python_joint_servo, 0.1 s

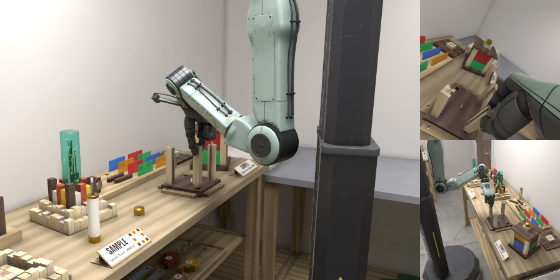R joints 31 -11 129 -39 -104 63, 298 -278 132, -1 -4 -100, -32 -95 4, 7, tips 21 36 148, 22 71 150, 8 54 76, -13 52 67. Torso joints 805. Base. Camera -4 1083 467, 19 -96 -21, -98 -19 1
arm.servo_j([0.547, -0.184, 2.243, -0.687, -1.810, 1.098])
arm.gripper.move(0.007)
arm.move_thumb(0.021, 0.036, 0.148)
arm.move_index(0.022, 0.071, 0.150)
arm.move_middle(0.008, 0.054, 0.076)
arm.move_ring(-0.013, 0.052, 0.067)
torso.move(0.805)
base.move(0.000, 0.000, 0.000)

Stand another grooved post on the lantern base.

arm.servo_j([0.549, -0.189, 2.231, -0.684, -1.797, 1.107])
arm.gripper.move(0.000)
arm.move_thumb(0.022, 0.048, 0.145)
arm.move_index(0.023, 0.059, 0.147)
